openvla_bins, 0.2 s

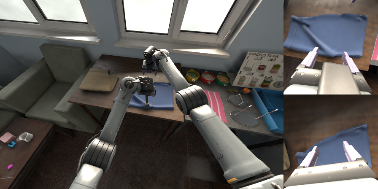R 62 -165 789, 4 34 94, 99 12 -9, 80. L 32 -5 677, 6 17 98, 99 12 -8, 81. Base. Head -18 54. Camera 1482, 0 -59 -81

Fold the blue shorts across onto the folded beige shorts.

128 139 144 128 128 128 216 128 139 143 128 128 128 220 128 128 128 128 128
